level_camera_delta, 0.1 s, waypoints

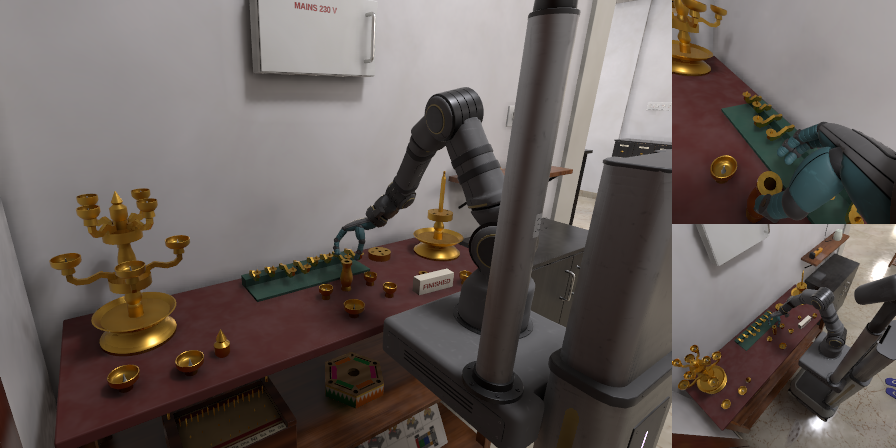R 35 416 986, -24 91 -33, -81 0 58, 48, tips 13 9 104, 20 70 105, 5 70 105. Base. Camera 523, 0 32 95, 100 -1 0

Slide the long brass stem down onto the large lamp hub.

R501516499500500500494t500504500i500496500m500496500 B500500499
